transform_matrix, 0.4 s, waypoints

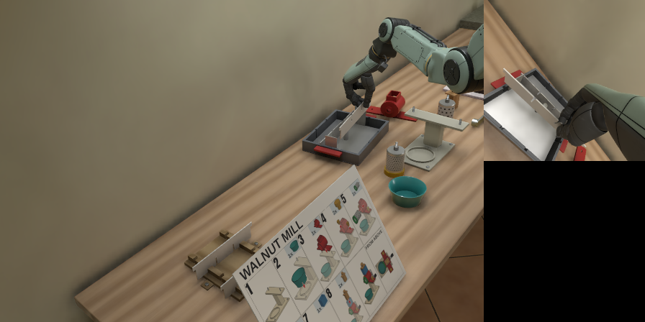R 643 -353 961, -12 -17 -98, 98 14 -15, 0, tips 20 47 148, 27 64 147, 6 62 145, -13 49 80. Base. Camera -20 924 1692, 58 -61 -54, -76 -64 -9
matrix: -0.165 0.979 -0.122 0.643 0.974 0.142 -0.174 -0.353 -0.153 -0.148 -0.977 0.961; gripper: 0.000; thumb: 0.020 0.047 0.148; index: 0.027 0.064 0.147; middle: 0.006 0.062 0.145; ring: -0.013 0.049 0.080
base: 0.000 0.000 0.000

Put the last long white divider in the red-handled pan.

matrix: -0.158 0.974 -0.161 0.646 0.976 0.129 -0.175 -0.353 -0.150 -0.185 -0.971 0.932; thumb: 0.022 0.068 0.141; index: 0.027 0.054 0.143; middle: 0.006 0.054 0.140
